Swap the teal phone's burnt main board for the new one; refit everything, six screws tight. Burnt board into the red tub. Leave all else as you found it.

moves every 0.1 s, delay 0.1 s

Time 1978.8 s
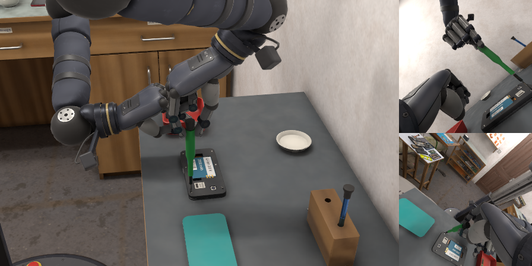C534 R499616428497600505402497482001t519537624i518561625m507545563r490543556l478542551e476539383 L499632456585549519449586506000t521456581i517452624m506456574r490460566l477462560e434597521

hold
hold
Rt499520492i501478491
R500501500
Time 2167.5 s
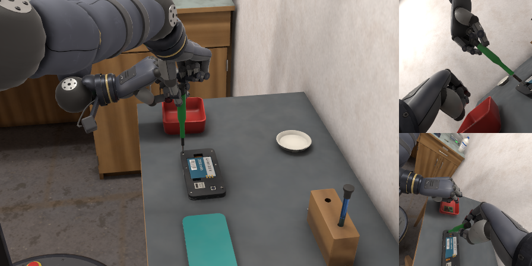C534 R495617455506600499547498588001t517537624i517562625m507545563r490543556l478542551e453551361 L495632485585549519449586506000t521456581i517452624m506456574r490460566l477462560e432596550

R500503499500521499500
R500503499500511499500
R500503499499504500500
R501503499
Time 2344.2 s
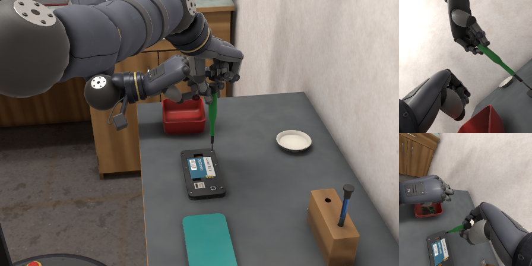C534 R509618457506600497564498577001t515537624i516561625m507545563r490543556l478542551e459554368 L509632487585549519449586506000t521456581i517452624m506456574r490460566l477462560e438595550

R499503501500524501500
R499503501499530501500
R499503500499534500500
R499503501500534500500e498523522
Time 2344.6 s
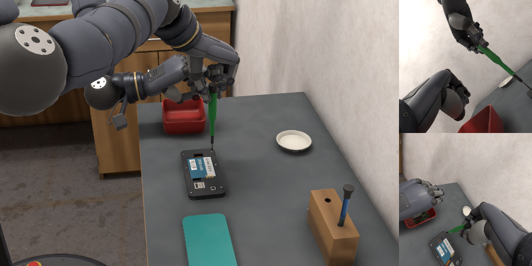C534 R509618458504600495590499543001t515537624i516561625m507545563r490543556l478542551e456564373 L509632487585549519449586506000t521456581i517452624m506456574r490460566l477462560e438595550

R499503501500534500500
R500503500499535500500
R500503501499535500500
R499503501499533500500e503516532
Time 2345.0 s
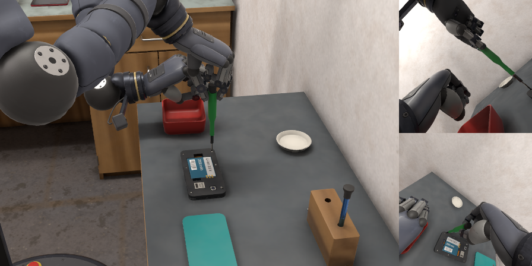C534 R509618458502600495600498500001t515537624i516561625m507545563r490543556l478542551e456571382 L509632487585549519449586506000t521456581i517452624m506456574r490460566l477462560e438595550

R499503501499527501500
R500503500499520501500
R500503499500511500500
R499503499500504500500
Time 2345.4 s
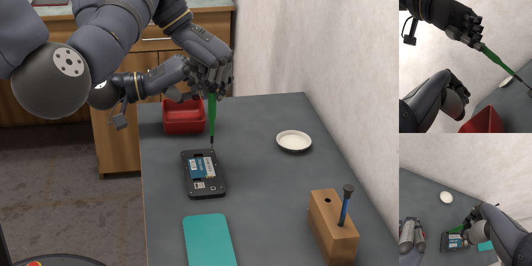C534 R508618458499600494594498465001t515537624i516561625m507545563r490543556l478542551e457576394 L509632487585549519449586506000t521456581i517452624m506456574r490460566l477462560e438595550

hold
hold
R500501500
R500499500
R500497500
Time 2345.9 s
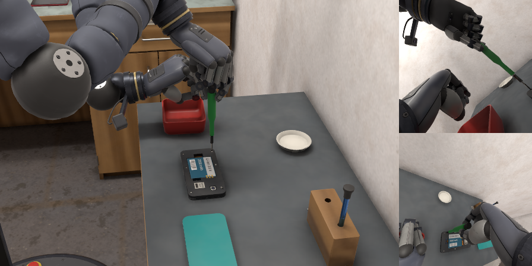C534 R508617458499600494593499464001t515536624i516561625m507545563r490543556l478542551e457576394 L509632487585549519449586506000t521456581i517452624m506456574r490460566l477462560e438595550

R500496500500498500500
R500497500500489500500
R500499499500476500500t503519493i502483494
R500500498500461500500e499479462
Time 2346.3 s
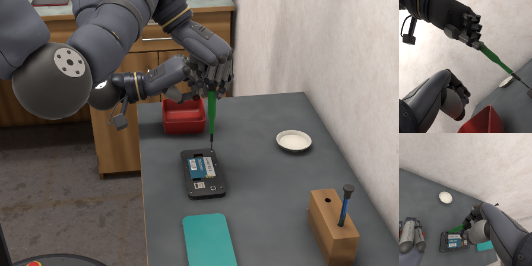C534 R508617458500600494597499475001t516536624i516561625m507545563r490543556l478542551e457574389 L509632487585549519449586506000t521456581i517452624m506456574r490460566l477462560e438595550

R500500498500450500500
R500500498500445500500
R500500499501444501500e502462462
R500499500501450501500
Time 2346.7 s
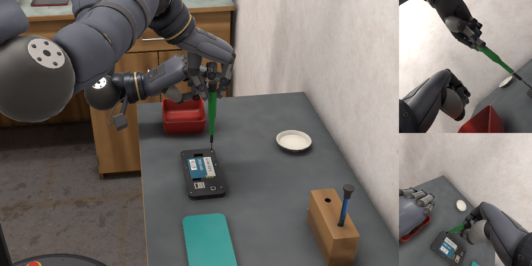C534 R508617458504600494589500546001t516537624i515561625m507545563r490543556l478542551e457561372 L509632487585549519449586506000t521456581i517452624m506456574r490460566l477462560e438594550

R501498500501456500500e514459484
R501499500501460500500
R502499498501464500500
R502500499501466501500
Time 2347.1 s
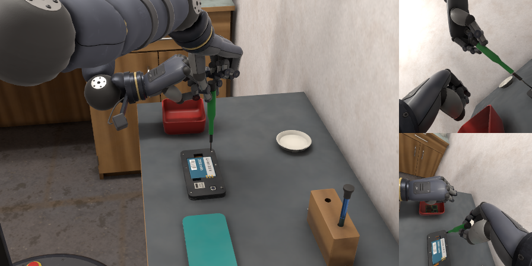C534 R509617457506600497543500590001t516537624i515561625m507545563r490543556l478542551e463546368 L509632487585549519449586506000t521456581i517452624m506456574r490460566l477462560e438594550

R502499499501467500500
R501499500500464500500
R500500501500461501500e512505519
R500500502501459501500
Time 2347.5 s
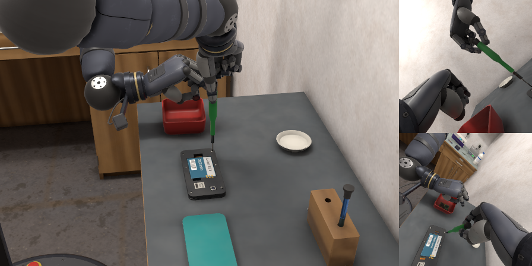C534 R509617457506600500501500600001t516537624i515561625m507545563r490543556l478542551e467543371 L509632487585549519449586506000t521456581i517452624m506456574r490460566l477462560e438594550

R501499501501453500500e519504533
R500500501500447500500
R501499502500444500500
R501500502500443500500e522496556
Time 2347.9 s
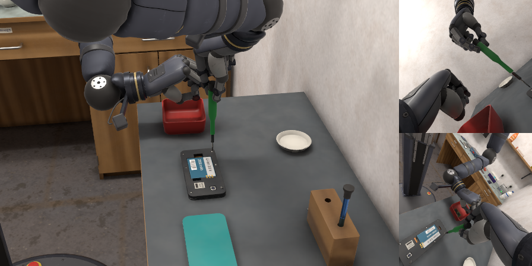C534 R509617457504600505437499578001t516537624i515561625m507545563r490543556l478542551e475545384 L509632487585549519449586506000t521456581i517452624m506456574r490460566l477462560e438594550

R501499502500443499500
R501499501499445499500t501518493i503482493
R500500500498455500500e509492542
R500500500498467500500
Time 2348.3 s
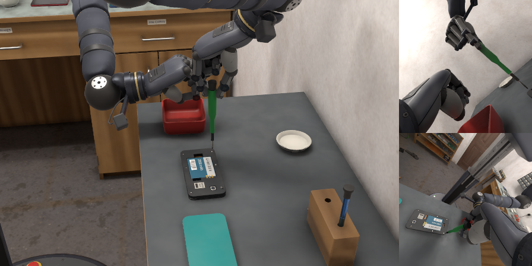C534 R510616459499600507400499507001t516537624i515561625m507545563r490543556l478542551e482544406 L509632487585549519449586506000t521456581i517452624m506456574r490460566l477462560e438594550

R500501499499482499500
hold
R501502499
hold
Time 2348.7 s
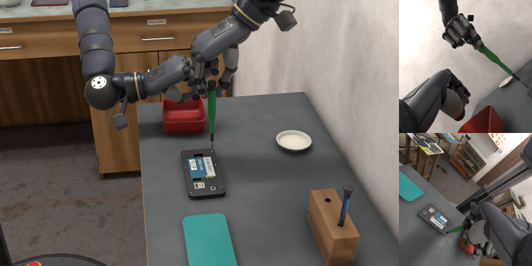C534 R509617458497600506403499476001t516537624i515561625m507545563r490543556l478542551e484542414 L509632487585549519449586506000t521456581i517452624m506456574r490460566l477462560e438594550

hold
hold
R499500500
R498501499
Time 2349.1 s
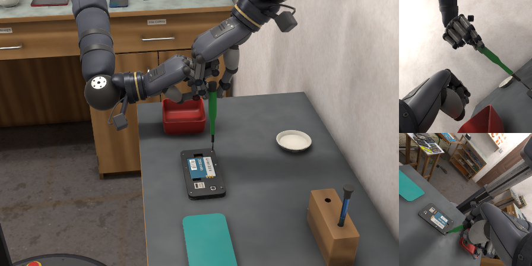C534 R510617459498600505403499476001t516537624i515561625m507545563r490543556l478542551e484542414 L509632487585549519449586506000t521456581i517452624m506456574r490460566l477462560e438594550

hold
hold
hold
R500501501
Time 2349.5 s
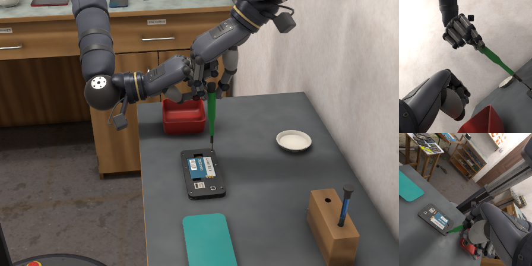C534 R509617458498600505403499476001t516537624i515561625m507545563r490543556l478542551e483542413 L509632487585549519449586506000t521456581i517452624m506456574r490460566l477462560e438594550

hold
R500501500
hold
hold
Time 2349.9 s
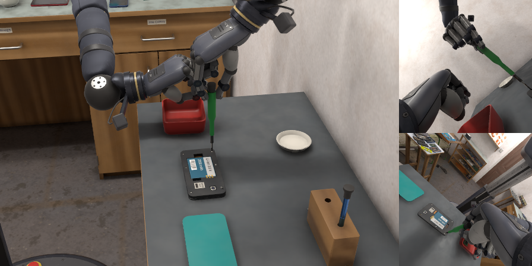C534 R509618458498600505403499476001t516537624i515561625m507545563r490543556l478542551e483543414 L509632487585549519449586506000t521456581i517452624m506456574r490460566l477462560e438594550

hold
R500502500
R500503500
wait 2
R500503500500506500500
R501503500500514500500
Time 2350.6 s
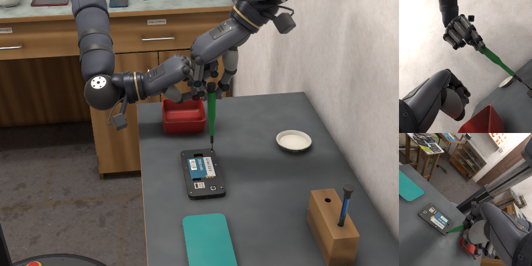C534 R509618459498600505403499477001t516537624i515561625m507545563r490543556l478542551e483543413 L509632487585549519449586506000t521456581i517452624m506456574r490460566l477462560e438594550

R501503499500522500500
R500503499500528500500
R500503498500531500500e495504473
R500503498500531500500
